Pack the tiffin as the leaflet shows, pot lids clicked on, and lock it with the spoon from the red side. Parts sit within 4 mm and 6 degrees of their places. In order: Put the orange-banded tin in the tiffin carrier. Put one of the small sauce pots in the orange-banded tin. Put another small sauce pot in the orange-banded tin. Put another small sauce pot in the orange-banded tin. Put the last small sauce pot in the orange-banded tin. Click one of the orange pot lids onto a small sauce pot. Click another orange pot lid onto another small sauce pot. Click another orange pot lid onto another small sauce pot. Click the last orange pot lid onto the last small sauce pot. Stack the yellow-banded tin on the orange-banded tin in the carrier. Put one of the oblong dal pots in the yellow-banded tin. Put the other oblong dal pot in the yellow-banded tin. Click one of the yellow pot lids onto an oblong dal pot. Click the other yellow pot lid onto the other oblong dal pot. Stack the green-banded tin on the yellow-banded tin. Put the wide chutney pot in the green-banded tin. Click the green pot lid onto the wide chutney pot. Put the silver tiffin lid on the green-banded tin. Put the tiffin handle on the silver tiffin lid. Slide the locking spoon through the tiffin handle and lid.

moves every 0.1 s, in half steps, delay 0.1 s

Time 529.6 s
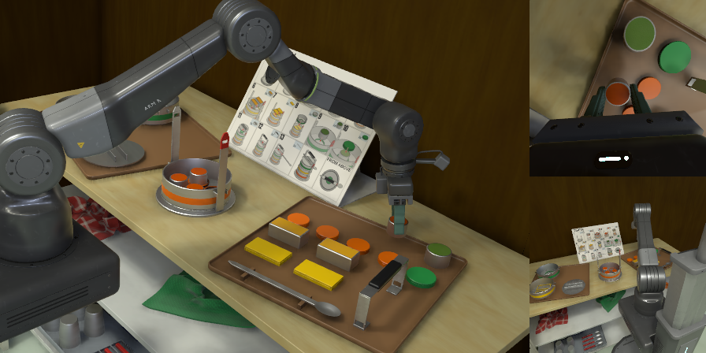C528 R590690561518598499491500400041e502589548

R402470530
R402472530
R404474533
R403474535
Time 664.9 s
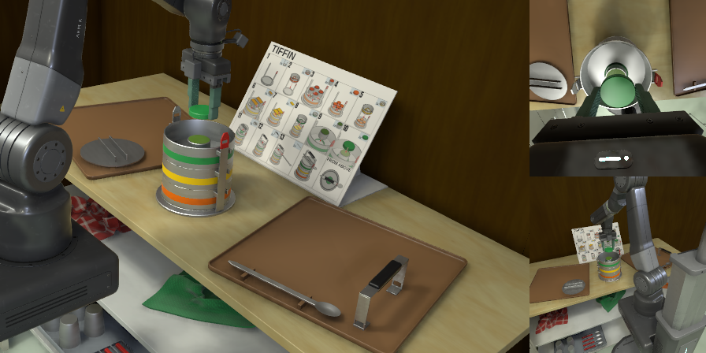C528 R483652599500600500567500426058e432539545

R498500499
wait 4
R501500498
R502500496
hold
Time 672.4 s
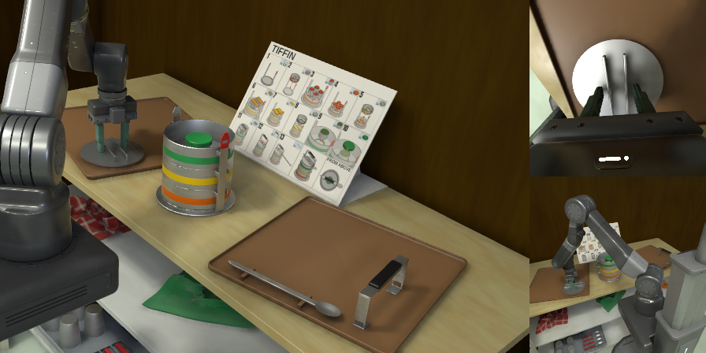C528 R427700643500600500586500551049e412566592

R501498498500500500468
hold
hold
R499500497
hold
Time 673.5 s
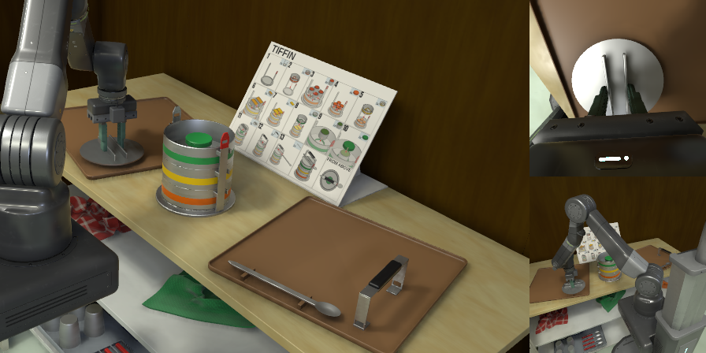C528 R427698643500600499586500551032e412566591

R508408492
R518396484500496500500
R526398479500494500500
R536402472500494500500
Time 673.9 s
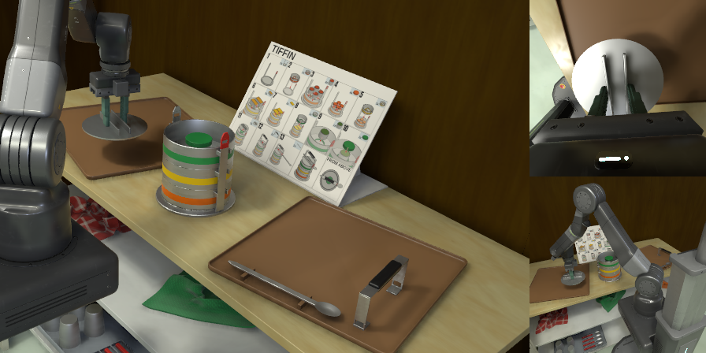C528 R430679641500600500585500553032e413556580

R543404466498494499500
R551410461498492499500
R557418457500492500500
R562426450500494500500
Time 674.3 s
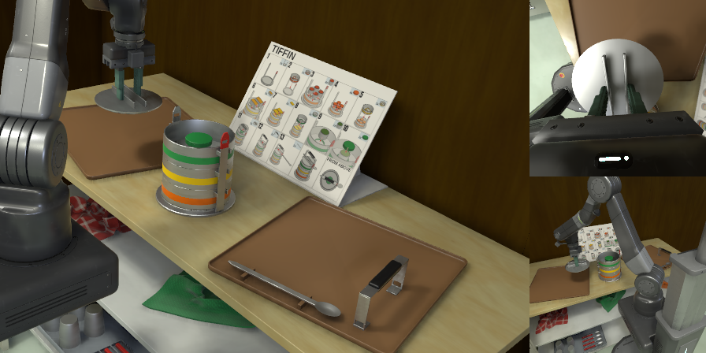C528 R441657632500600500582500558032e418544561

R568434446501494498500
R575448440501494498500
R579462436500494500500
R580478434498494499500
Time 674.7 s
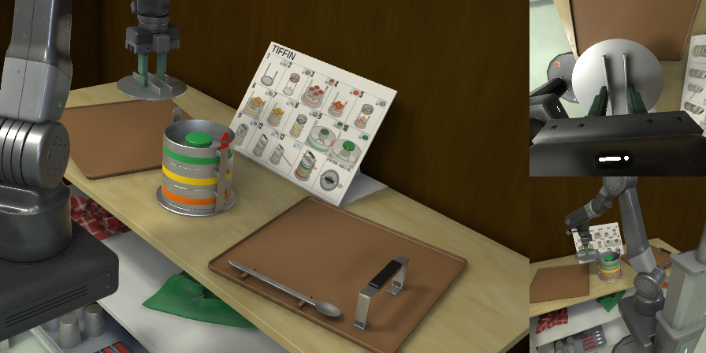C528 R457645619500600501579500562032e422539548

R583490433498492499500
R583504433500492500500
R577516435500494500500
R564520447499496497500
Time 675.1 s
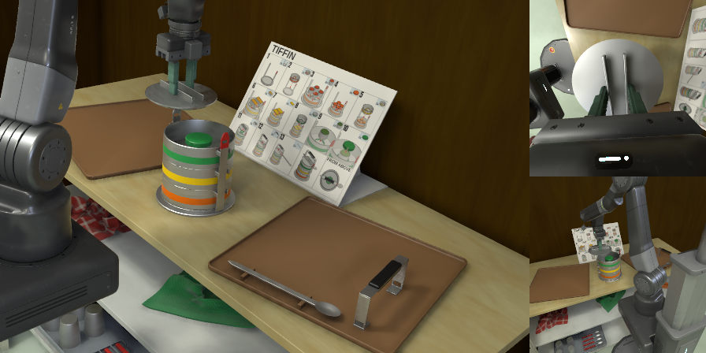C528 R475646605499600500575500566032e428538543

R549518460499496497500
R530512476
R514506487
hold
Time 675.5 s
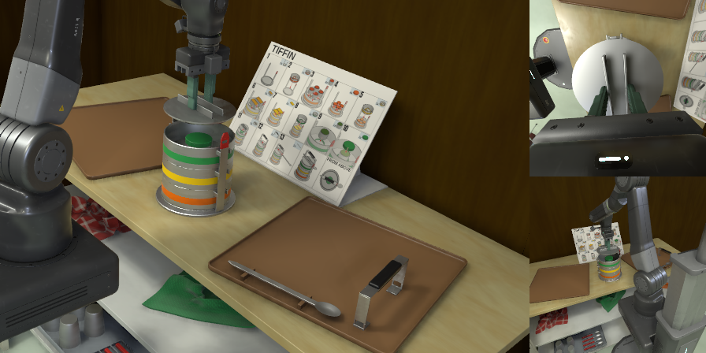C528 R483649599500600500574500567032e431538542

hold
hold
R498508499
R500518500
R500524500
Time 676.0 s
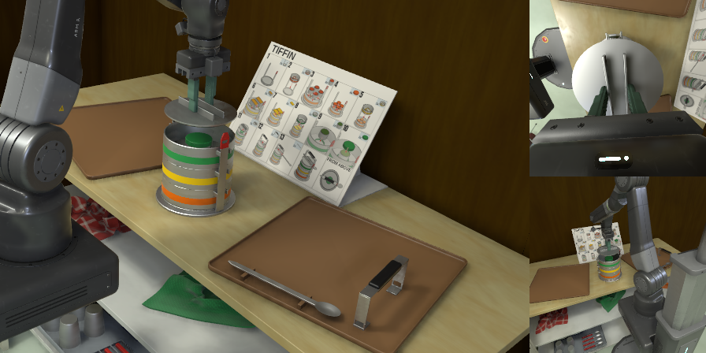C528 R483651599500600500574500567032e431539544

R501528498
R499534497
R498538499
R498532499500498500500
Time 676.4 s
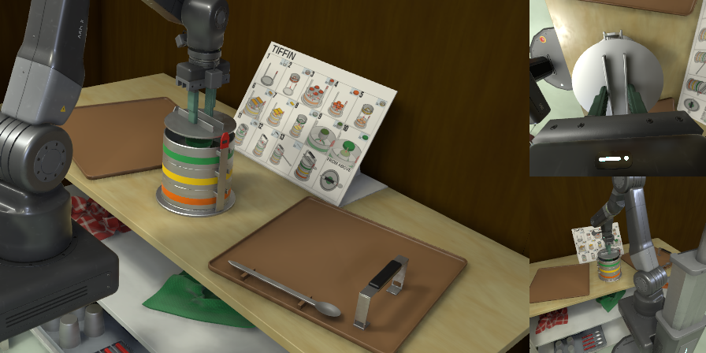C528 R483657599500600500574500567032e433540546

R499522497
R499510497
R499506497500500500511
hold
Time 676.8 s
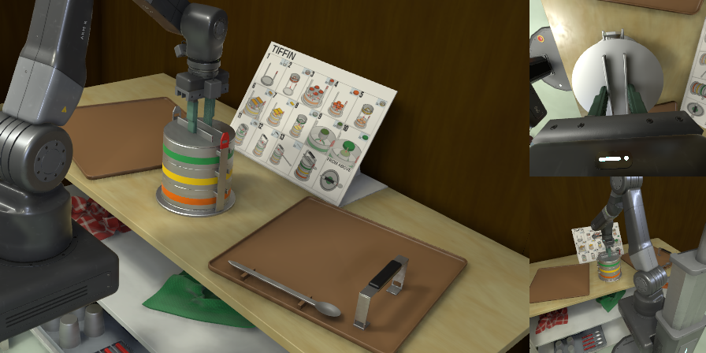C528 R483662599500600500574500568032e435541550

hold
hold
hold
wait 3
R501484498
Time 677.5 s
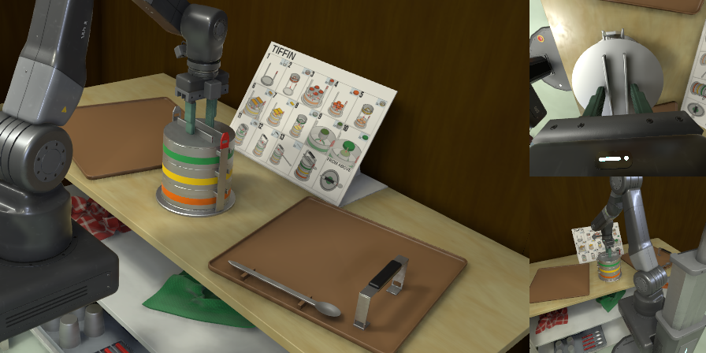C528 R483662599500600500574500568043e435541550

R504466495500502500500
R518454477500508500500
R539454460502514501500
R560466441502522501500
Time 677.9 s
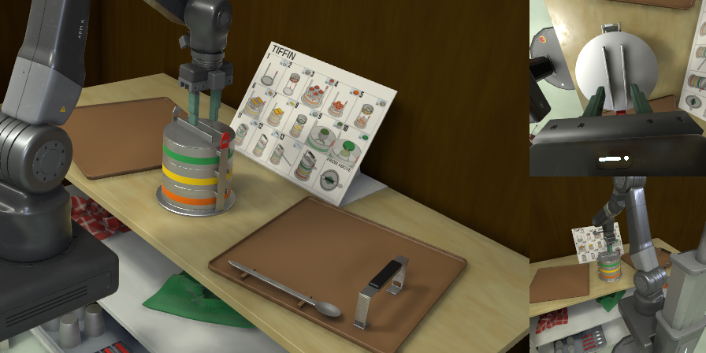C528 R487654594500600500577500563043e434539544

R572482428500528500497
R576494423498532499500
R576500423498532499500
R576506423498532499500
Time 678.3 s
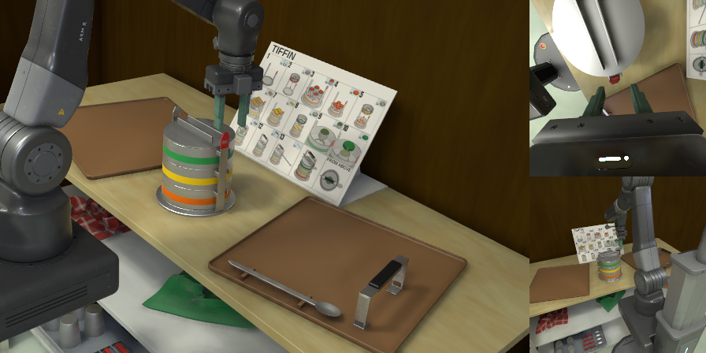C528 R503652578499600500590500544040e440539539

R576510423499532497500
R575514425501532498500
R573516424500532500500
R573518424498532499500
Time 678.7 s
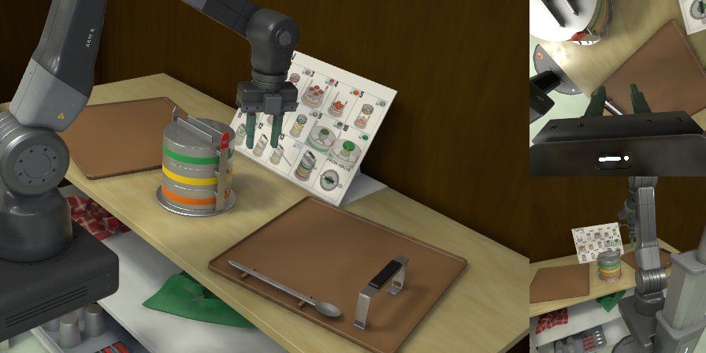C528 R520655561499600501598500521040e450541536

R575518425498532499500
R572520426498532499500
R572522426499532497500
R572524426501530498500
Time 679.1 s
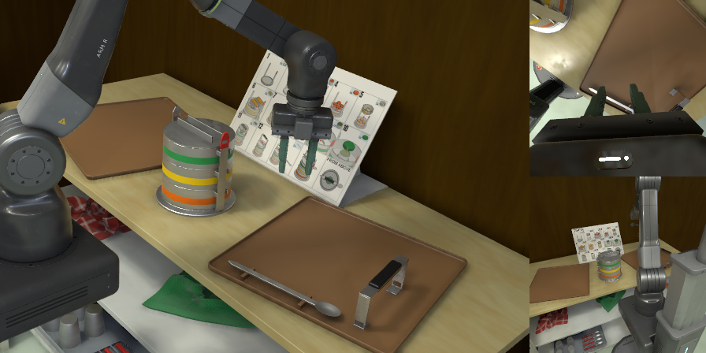C528 R536659545500600500600500496040e462546533

R572524426500530500500
R572526426498532499500
R570528427499532497500
R570528427501532498500
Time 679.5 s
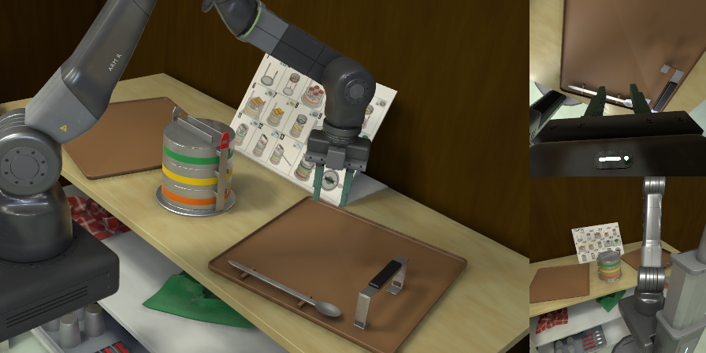C528 R553666528500600500596500473040e476554528

R572526428500532500500
R569526429498530499500
R566524432498530499500
R555516443501526498500
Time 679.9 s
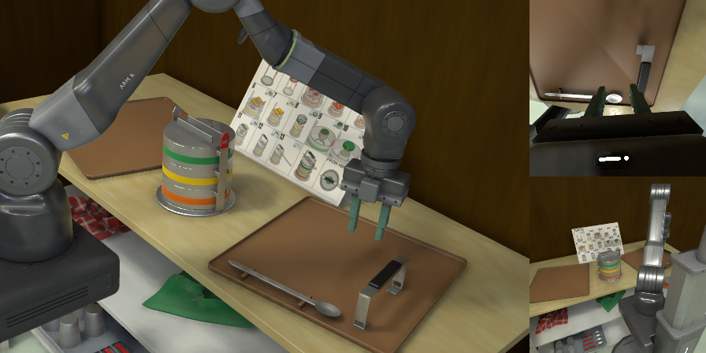C528 R568672513499600500587501451040e490565521

R542510457501518498500
R525504476499510497500
R512500488498506499500
hold
